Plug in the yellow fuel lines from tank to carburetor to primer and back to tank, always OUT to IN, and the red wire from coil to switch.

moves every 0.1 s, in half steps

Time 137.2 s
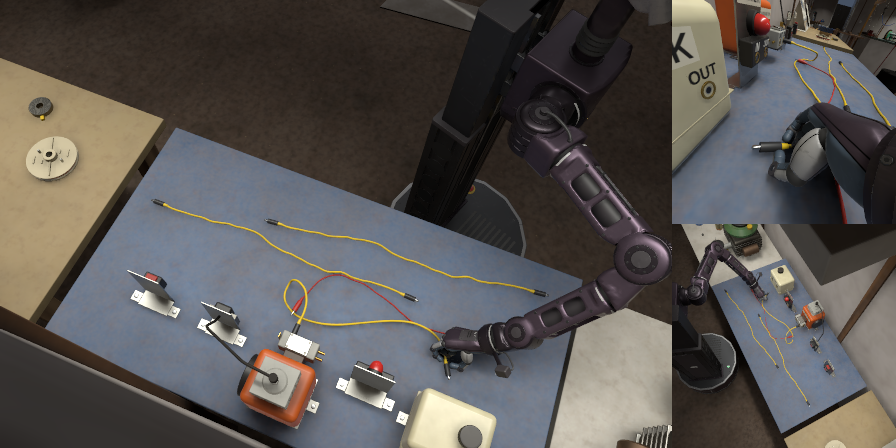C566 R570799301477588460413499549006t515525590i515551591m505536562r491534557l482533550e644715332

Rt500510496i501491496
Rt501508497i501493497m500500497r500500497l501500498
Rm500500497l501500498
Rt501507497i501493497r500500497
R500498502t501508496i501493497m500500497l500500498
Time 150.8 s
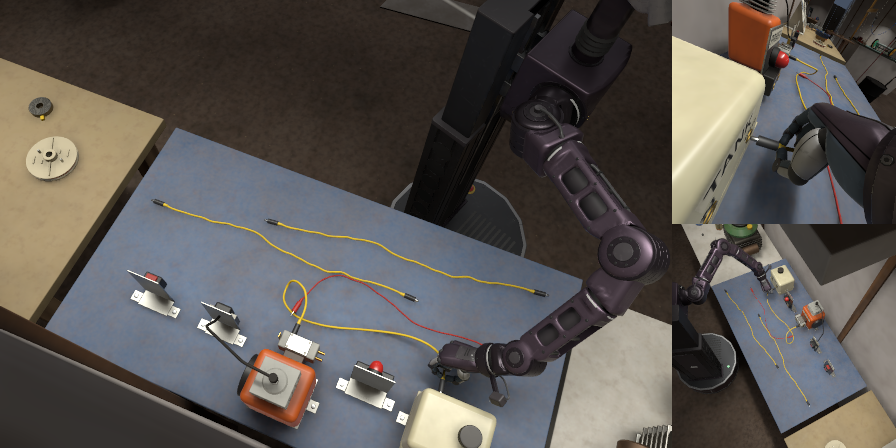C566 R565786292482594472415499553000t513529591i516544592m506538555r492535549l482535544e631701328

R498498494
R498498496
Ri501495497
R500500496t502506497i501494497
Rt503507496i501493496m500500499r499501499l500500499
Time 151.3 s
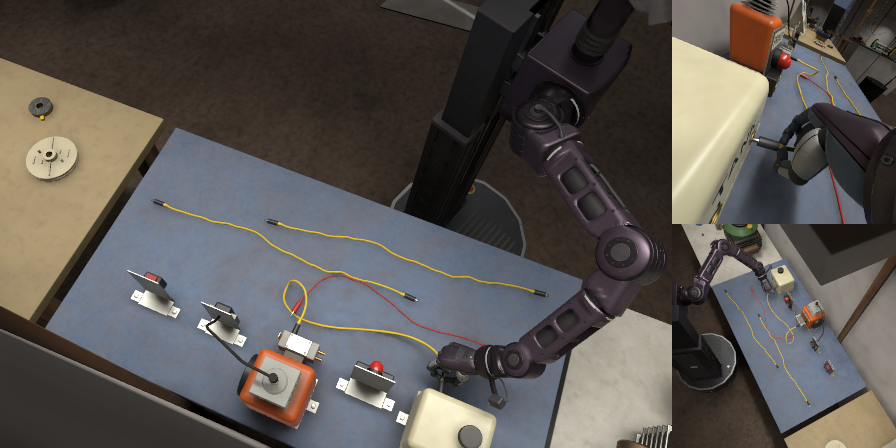C566 R565786291482594472415499553000t513530591i517544592m506538555r492535549l482535544e630702328

Rt503508496
R502498500t503509496i501491495m500500498
R504498504r500500499
R507496510
R507494514t503508496i502492495
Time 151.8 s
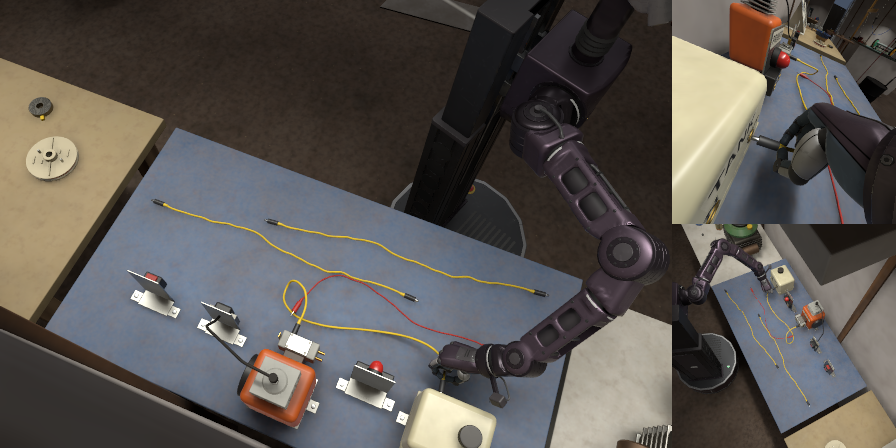C566 R566786292482594472415499553000t513530591i516544592m506538553r491536547l482535543e631701328

R507494514t502506497i501495497
Rt502505498m500500501
Rr500500501l501500501
Rm500500502
hold
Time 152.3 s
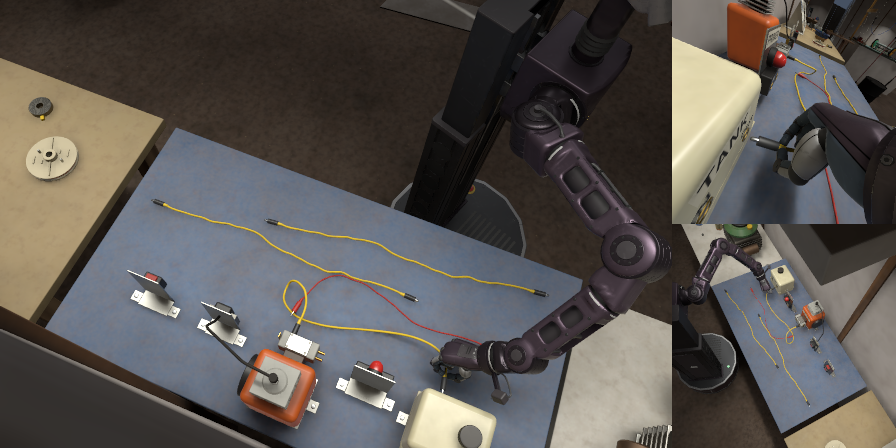C566 R566785293482594472415499553000t513529591i516544592m506537554r491536548l482535544e632700329

R500498502498502500500
R500498502492504504500
R500496502488504507500
R500496500490502505500
hold
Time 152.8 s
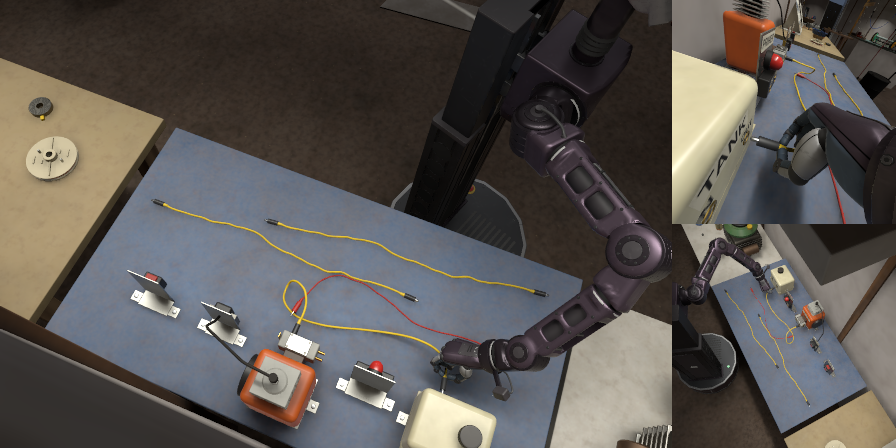C566 R566785293478591466416500554000t513529591i516544592m506538555r491536548l482535544e634702330

R498498498
R498498496
R498498496
R498500496
R498500494
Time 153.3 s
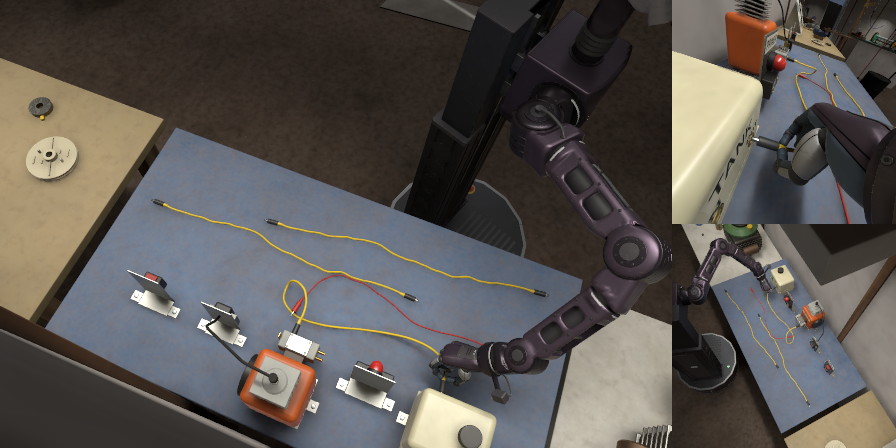C566 R565785291478592466416500555000t513529591i516544592m506538555r491536548l482535544e634702329

R498498494
hold
Rt503507497
Ri501493496m500500499
Rt504508496i502492495r500500499l500500499
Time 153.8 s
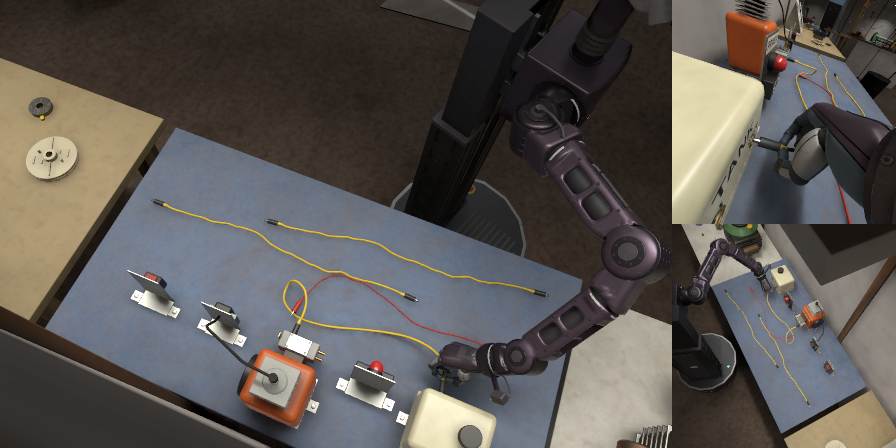C566 R565785291478592466416500555000t512530591i516544592m506538554r491536548l482535544e633703329

Rt504509495i502491494
R502498504t504510495m500500499
R505500510
R507500514
R505498514t503507497i501493497
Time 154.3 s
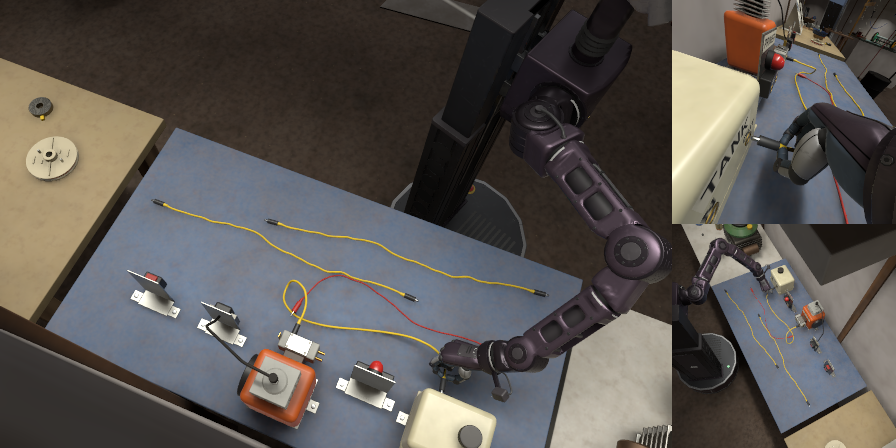C566 R566785293478591466416500554000t513530591i516544592m506538553r491536548l482535543e634702329

R503498510t503505498i501495498
Rt502505498m500500501l500500501
Rr500500501
hold
hold
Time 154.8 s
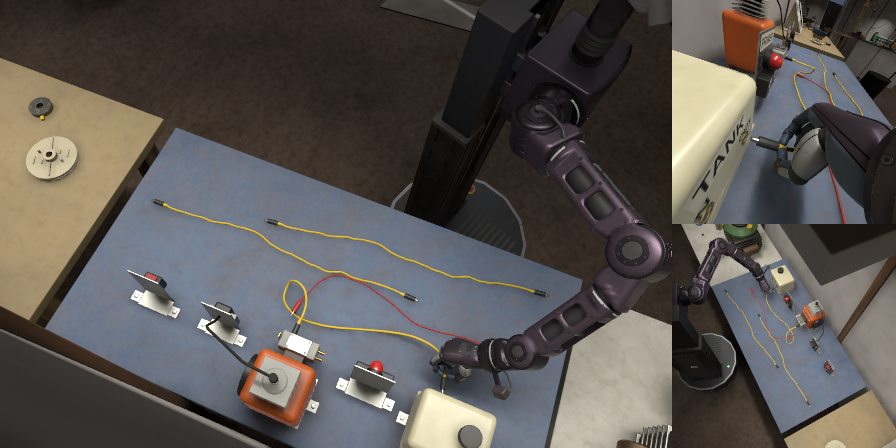C566 R566785293478591466416500555000t513530591i516544592m506538554r492536548l482535544e635702330

R500498502506502498500
R500498502510504495500
R498498502514504493500
R498496500514502493500
R500498500510502493500
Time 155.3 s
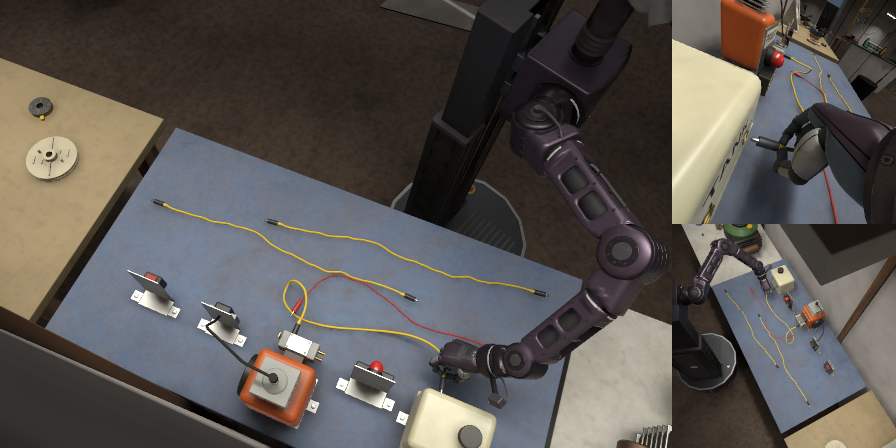C566 R566785293482595476418499557000t513530591i516544592m506538554r492536549l482535544e630700328

R500498500506502496500
R498498498504502498500
R498498498
R498500496
R498500496
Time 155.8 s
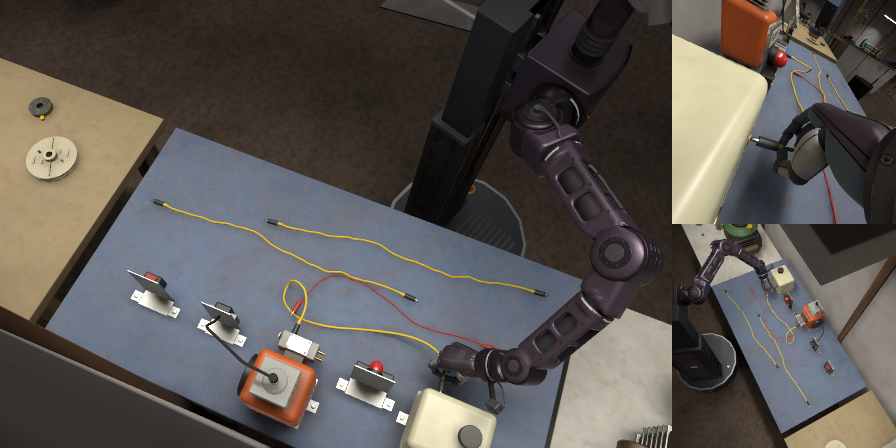C566 R565785292483596479418498557000t513530591i516544592m506538554r492536549l482535544e627700328

R498498496
R500498494
R500498492
R500498492t503506497i501494496m500500501
Rt504507497i501493496m499500500
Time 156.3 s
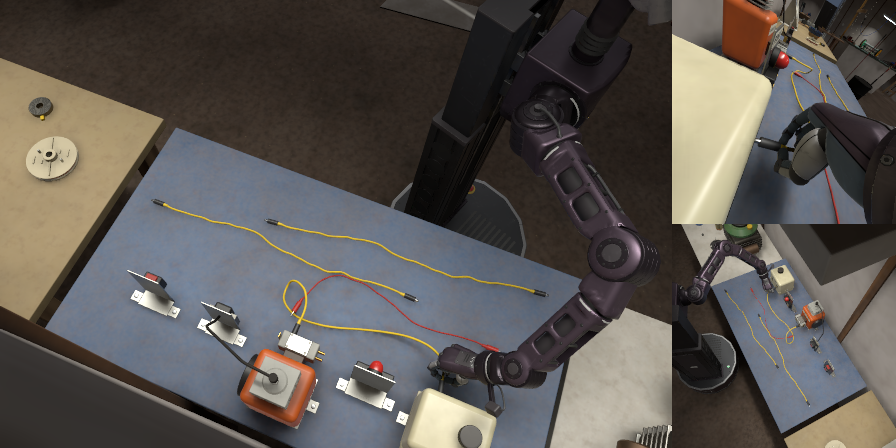C566 R565785291483596479418498558000t512530591i517545593m506538554r492536549l482535544e627701327

Rt504508496i501492495m500500499r500500499l500500499
Ri500491494
Rt504509495i499490493
R502498494
Rr500501499
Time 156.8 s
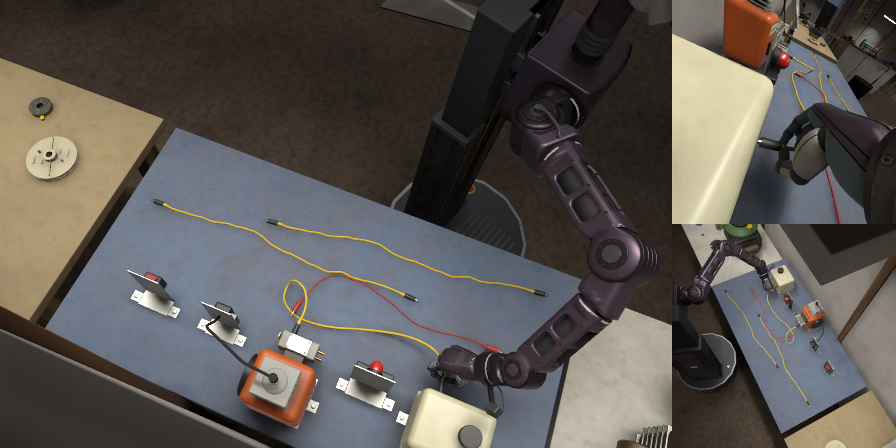C566 R565785291483596479418498558000t511531591i516545593m506538553r492536548l481535543e626701327

hold
R502498504
R505498512
R505500516
R503500514t504506497i501493496m500500499
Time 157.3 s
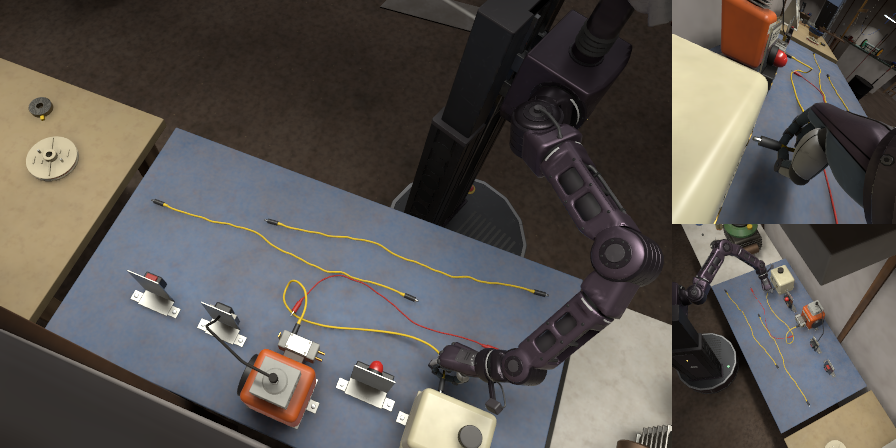C566 R565785292483596478418499557000t512531591i516544592m506538553r492537547l481535543e628701328

R501502510t503505498i500495497m499500500r500499500
Ri501495497m500500501r500499501l501500501
R500502500
R498500498m500500502r500500501
R498498496
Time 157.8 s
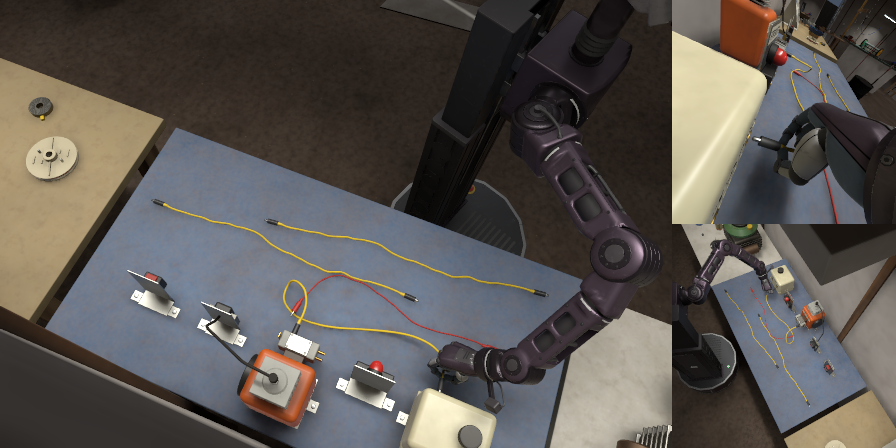C566 R565786293483596478418498557000t512530591i516544592m506537554r492536548l482535544e628701327

R498498496
R498498494
R496498492
R496498494
hold
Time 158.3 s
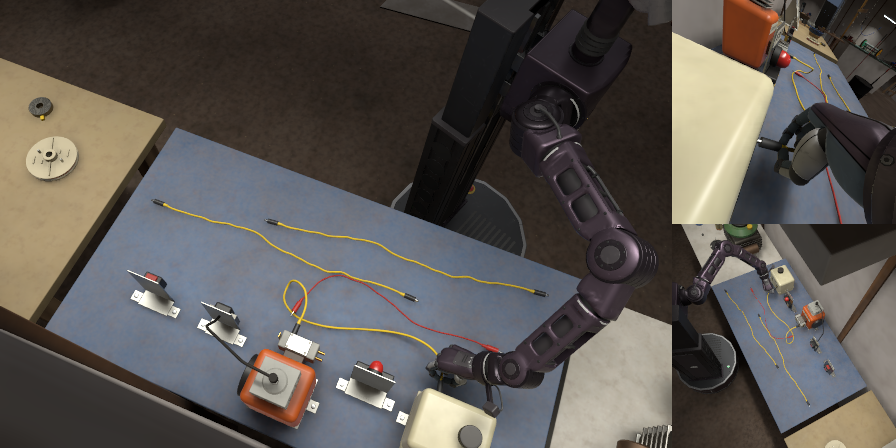C566 R564786291483596479418498558000t511530591i517544592m505537555r492536548l482535544e626702327

Rt504507497i501493496m500500499
Rr500500499
Rt504509496i501491495m500500498l500500499
R502498496t504511494i500489492
R502496494t504512493i500488491
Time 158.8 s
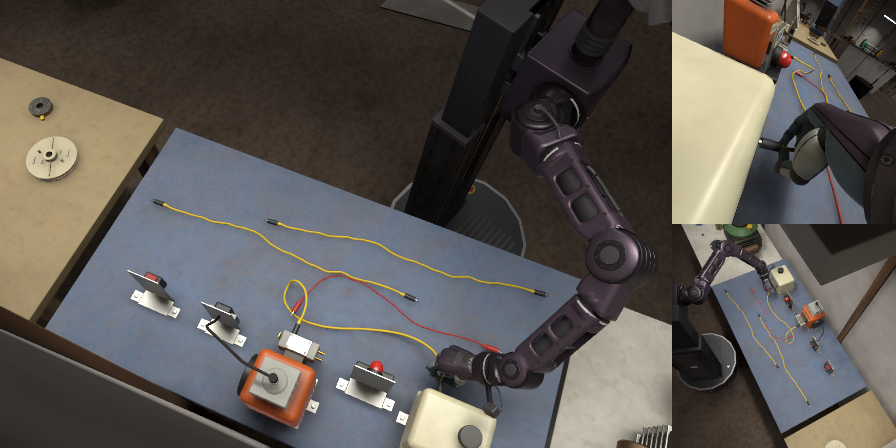C566 R564786291483596479418498558000t511531591i516544592m505537553r492536547l482535543e626702327

R502496494i503488492
R502496492
R501496490
R501496488
hold
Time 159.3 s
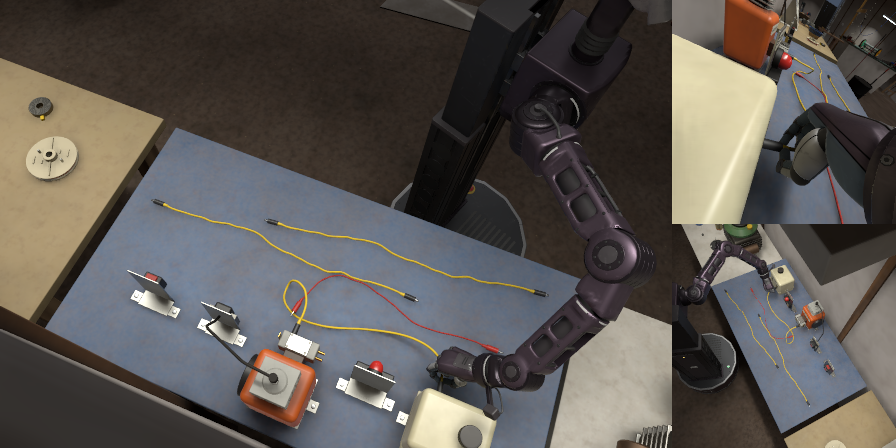C566 R564786290483596479418498558000t510531590i516544593m505537553r492536547l482535543e625702327

hold
R503498488
R505496486t506513492i503486490
R505496484t506514492
R505498482t507514492
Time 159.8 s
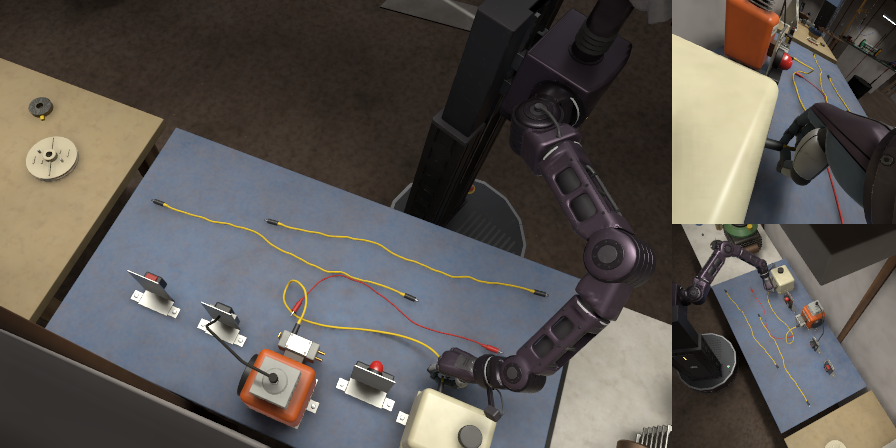C566 R565785290483596479419498558000t509532590i516545593m505537553r492536547l482535543e625703327

R503498480
R503498478
hold
hold
hold
R501500490
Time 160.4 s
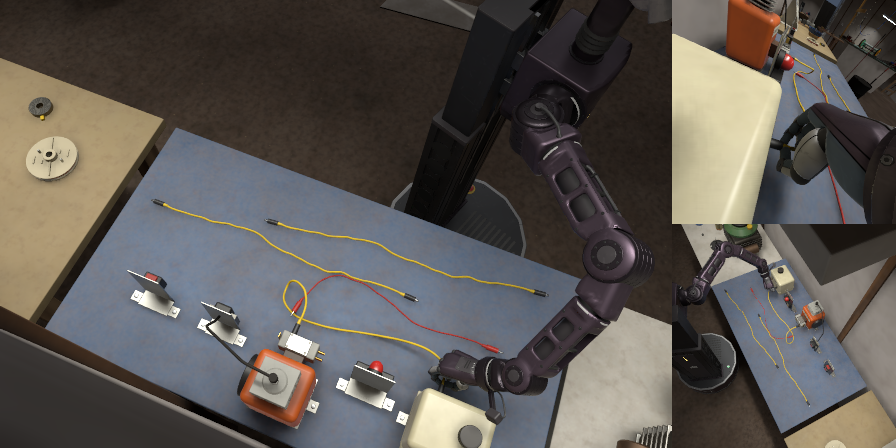C566 R565785288483596479419498558000t510533590i515546593m505537553r492536547l482535543e625703326

R504500496
R506500500
R506500504
R506498504
hold
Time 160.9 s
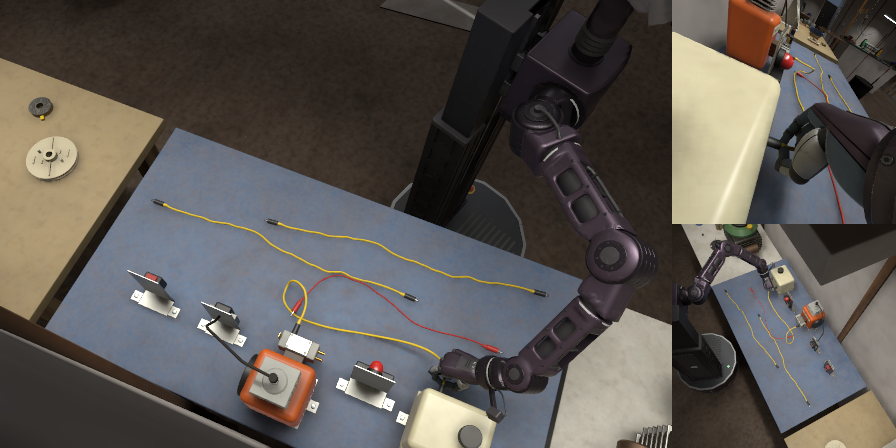C566 R565785289483596479418498558000t512532590i516546593m505537553r492536547l482535543e626702327

Rt504508495i502490493m500500502r500500501l500500501
Rt503500499i500500497m500499506r500497503l501499505
Rt503493500i499508499m500499507r500499504l500499504
Rt503493500i499509499m500500505r500499504l500499506
Rt502492501i499509500m500500502r500500503
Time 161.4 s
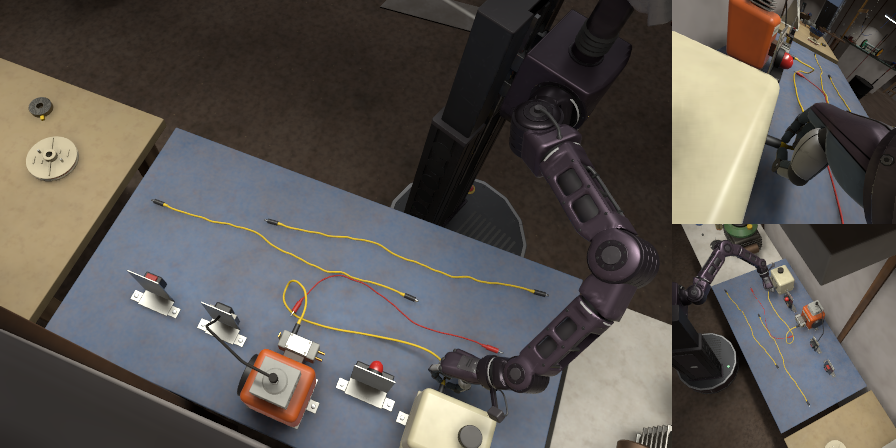C566 R566785289483596478418499557004t514527590i515551591m505536559r492534551l482533547e627702327

R500500502t500496501i499504500m500500502l501499502
Rt500499500i500501500m500500503r500500502l500500501
R500496504i500499500
R500478508r500500502
R505458514
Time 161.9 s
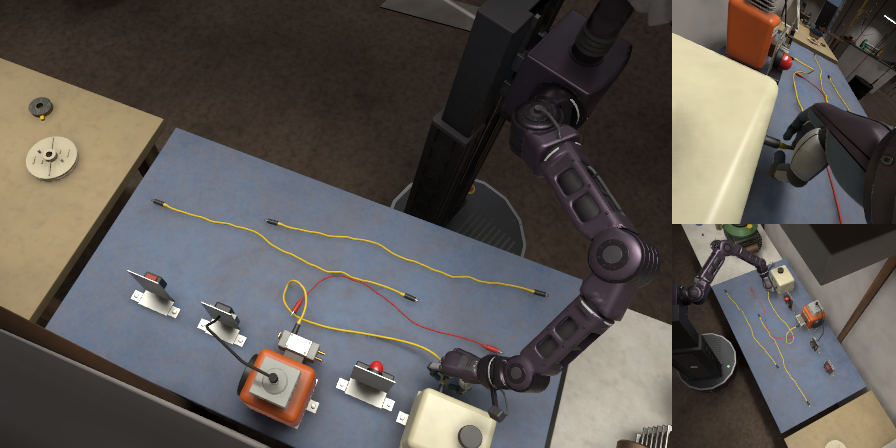C566 R566785289483596479418498557009t515524590i514555591m505536562r492534554l482533550e627700327

R512448527l501500500
R516448541
R517458545
R516470539
R509484523
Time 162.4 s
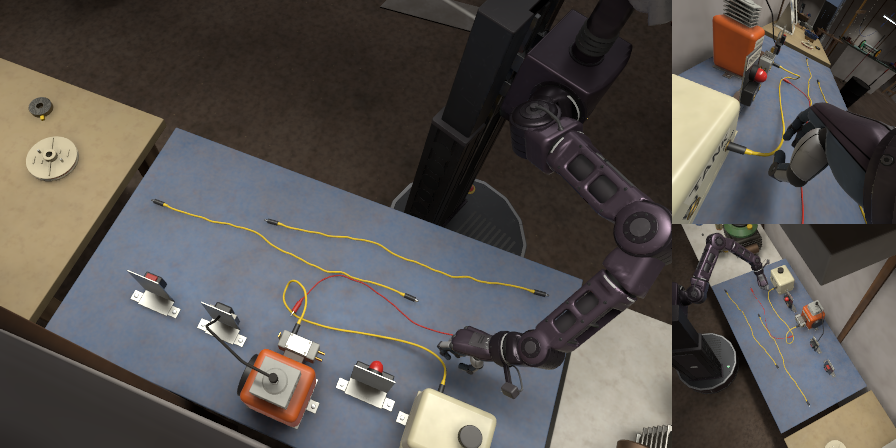C566 R569773297483596478418499557009t515524590i514555591m505537563r492534555l482533550e633688333

hold
hold
hold
hold
B495498500
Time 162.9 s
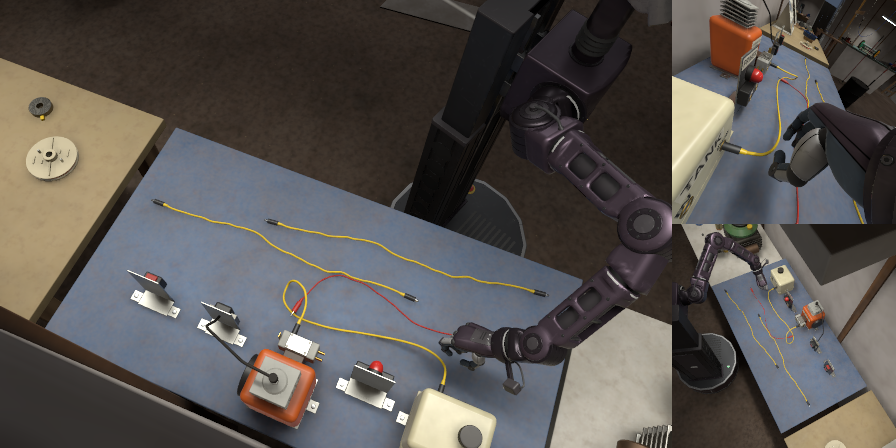C566 R570772299483596478418499557009t515524590i514555591m505537563r492534555l482533550e634688334

R500498502 B487496500
B478493499
B470489499
B462486499
B454484499
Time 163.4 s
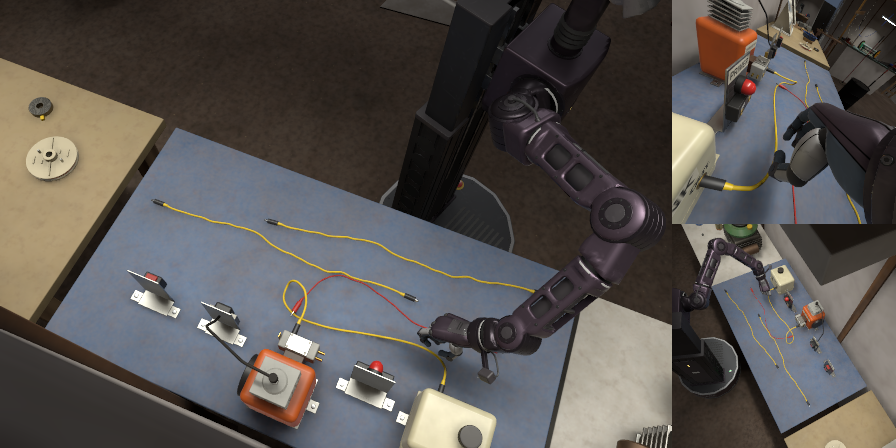C566 R560771304483596479418498558009t515524590i515555591m505537563r492534555l482533550e621687339

B448482499
B444480499
B439479499
B437478499
B436478498
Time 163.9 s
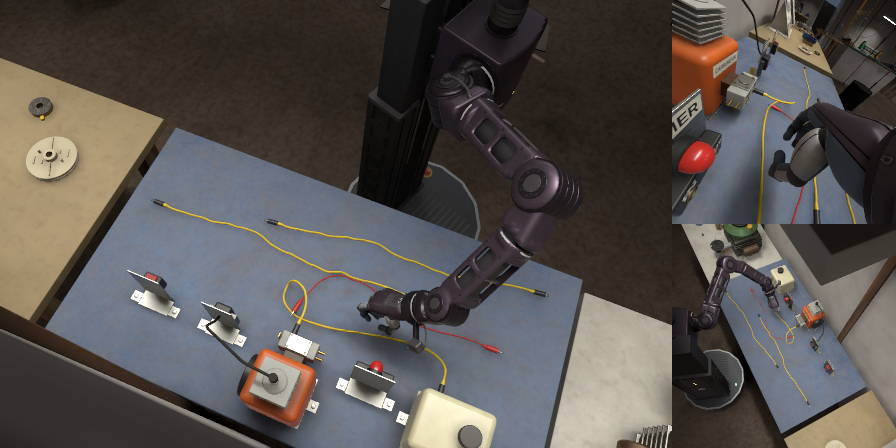C566 R526772318483596479419498558009t515524590i514555591m505537563r492534555l482533550e590688353

B435478498
B435478499
B439478499
B443480499
B448482499
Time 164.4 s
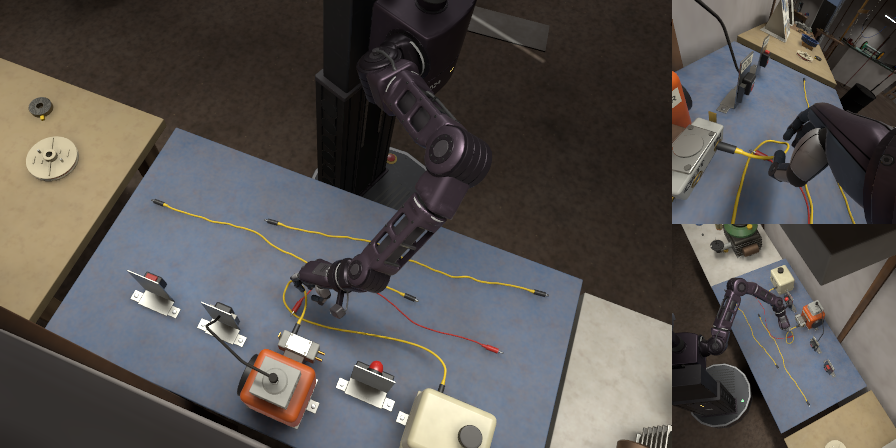C566 R492771333483596479419499558009t515524590i514555591m505537563r492534555l482533550e557688367

B453483499
B460486499
B467489499
B475492499
B484494500
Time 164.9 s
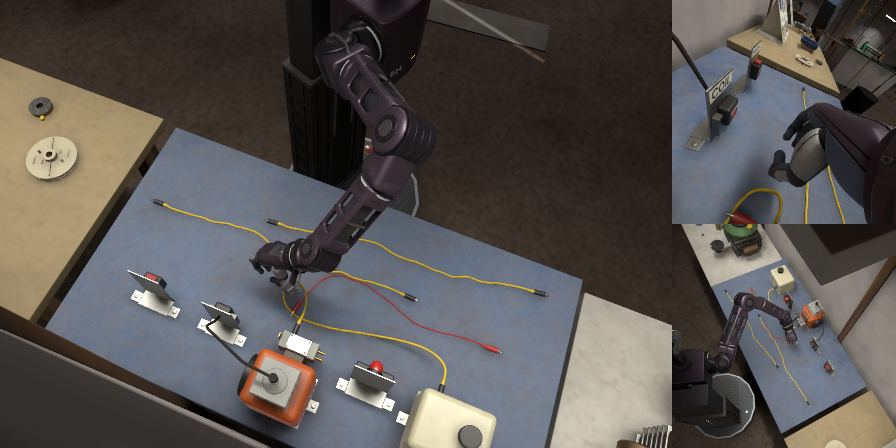C566 R472771343483596479419499559009t515524590i514555591m505537563r492534555l482533550e537687376

hold
hold
hold
hold
hold
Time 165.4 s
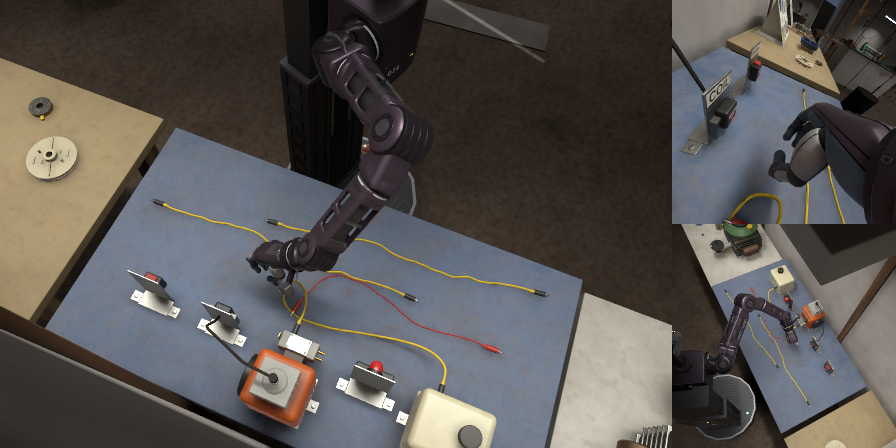C566 R472771343483596479419498559009t515524590i515555591m505537563r492534555l482533550e535688377

hold
hold
hold
R485498519500508500500
R464498538498516500500
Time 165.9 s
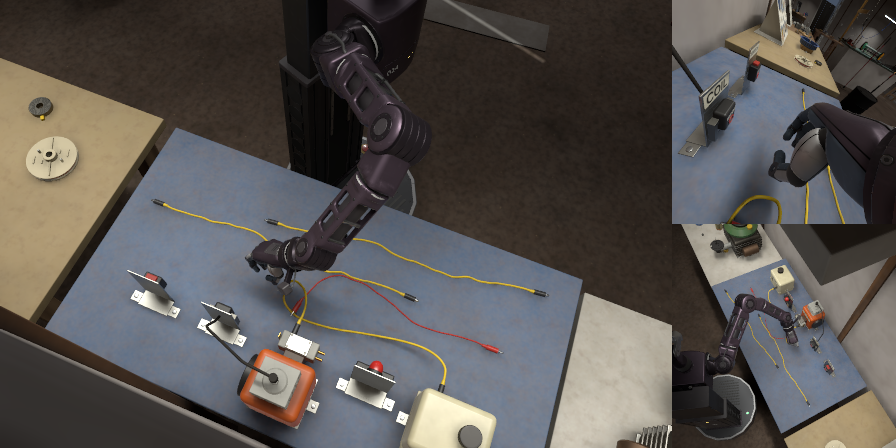C566 R470771344482596479420498560009t515524590i515555591m505537563r492534555l482533550e535687377

R445500555498522500500
R434500566498528502500
R428500574498532502500
R426498574498532502500
R424500577498532502500
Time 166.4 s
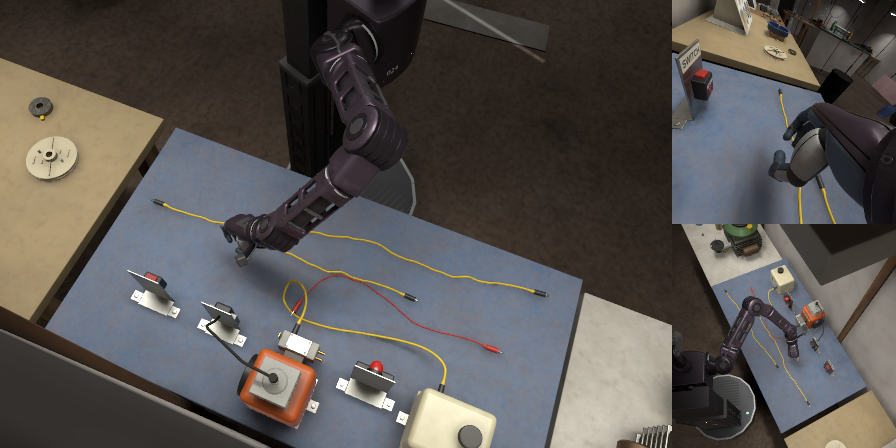C566 R452772362476596483438499579009t515524590i515555591m505537563r492534555l482533550e523686374

R424504577498534502500
R426510574498534502500
R426516574498532504500
R426522574498532504500
R428524572498532504500
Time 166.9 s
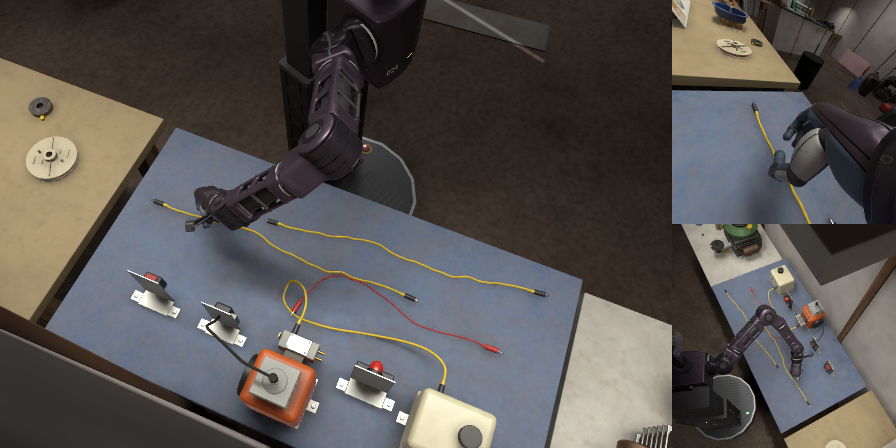C566 R434775380471595488462500593009t515524590i515555591m505537563r492534555l482533550e504690372

R430526570500530502500
R436524566500528502500
R443522559498526502500
R453518551498522502500
R464512538500516502500
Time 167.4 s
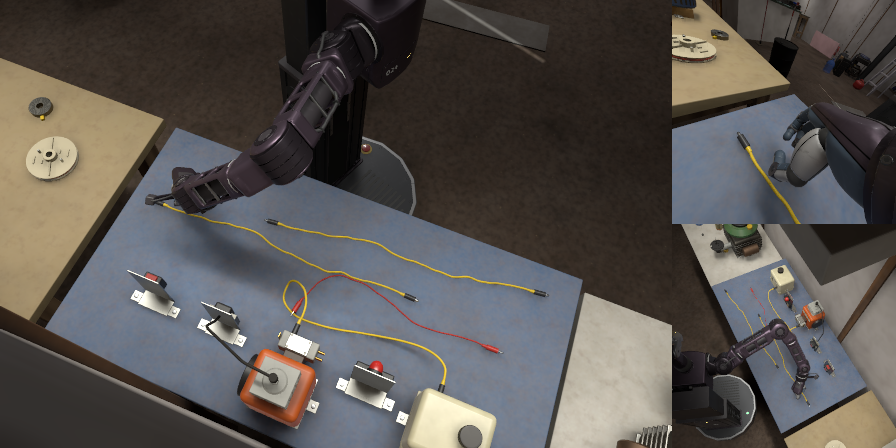C566 R415782399467594496490500600009t515524590i515555591m505537563r492534555l482533550e484697374

R476508527500510502500
R489504515500506502500
hold
R502498500
hold
hold
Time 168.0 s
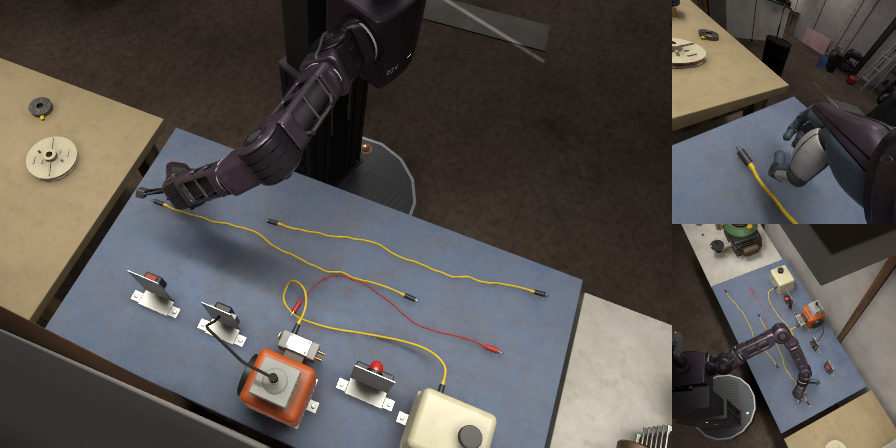C566 R411783402466594498495500600009t515524590i515555591m505537563r492534555l482533550e480700375

hold
hold
R504498500
hold
R502500500
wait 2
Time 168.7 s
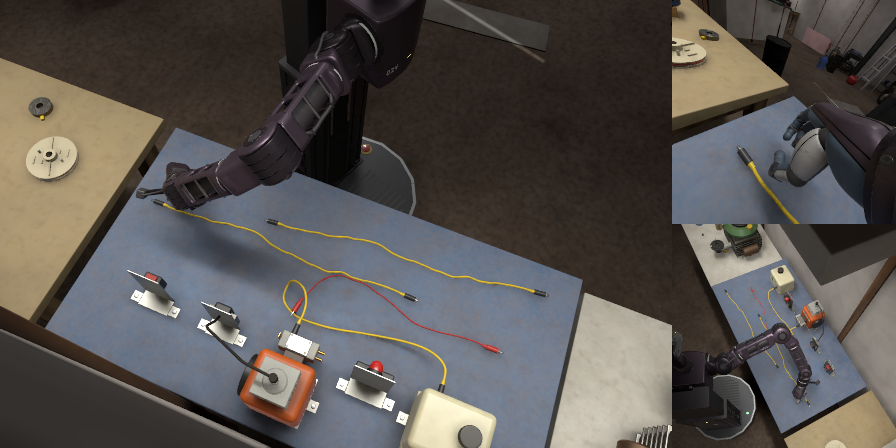C566 R411783402466594498495500600009t515524590i515555591m505537563r492534555l482533550e480700375

R498506496500506504500
R494514492500512508500
R489524489501518510500
R487530487499522512500
R485530485501522512500
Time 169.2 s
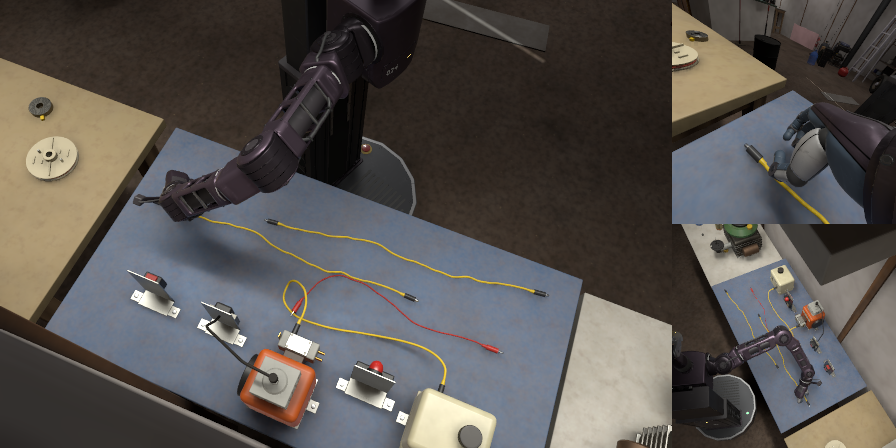C566 R408788400459591503508500600009t515524590i515555591m505537563r492534555l482533550e478707374

R487530487501520512500
R490532493501516510500
R492536496500510506500
R496532498
R498522500
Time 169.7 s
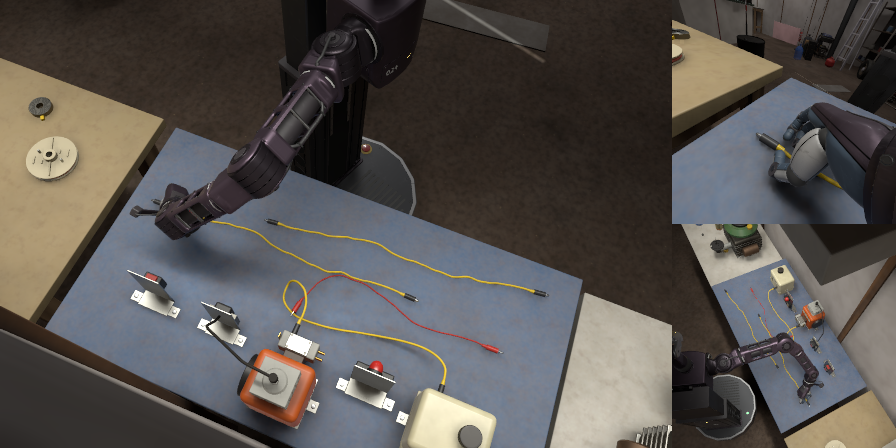C566 R405796398454588510520500598009t515524590i515555591m505537563r492534555l482533550e472716376

R500510502
hold
hold
Rt500504500i501495500
hold
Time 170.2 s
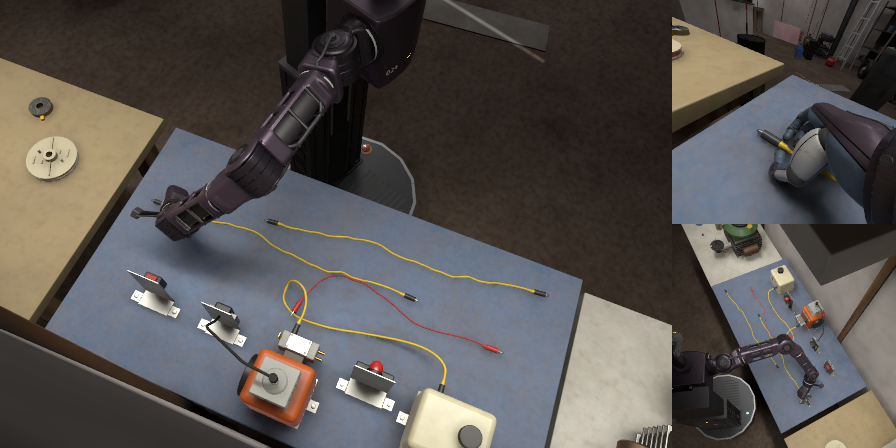C566 R405799398454588509520500598006t515526590i515553592m505537563r492534555l482533550e471717377

hold
Ri500495500
Rt499502500i500495500
hold
Rt500497500i501495500
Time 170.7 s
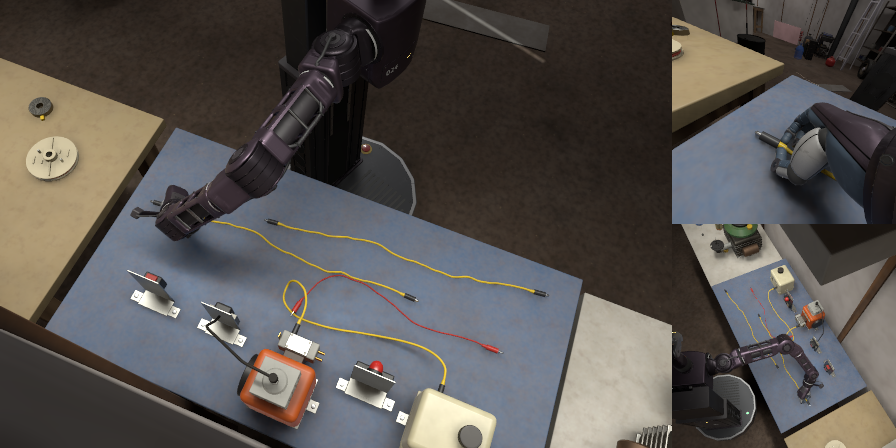C566 R405799398454588509520500598000t515529590i515547592m505537563r492534555l482533550e471717377

Rt500500499i500498499
Rt501505498i501495497m500500498r500500498l500500498
Rt501509496i501493495m500500497
Rt500508497i501494496r500500497
Rt500504499i501496499m500500497l500500498
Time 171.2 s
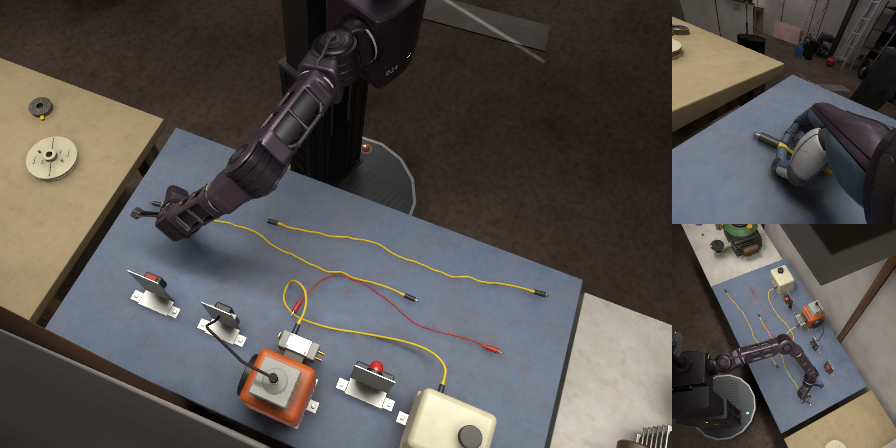C566 R405799398454588509520500598000t515529590i516545591m505537560r492534553l482533548e471717377

Ri500497499m500500497r500500498
R502498500r500500498l500500498
Rm500500497r500500498l500500498
R502496500i501496498
R502486502
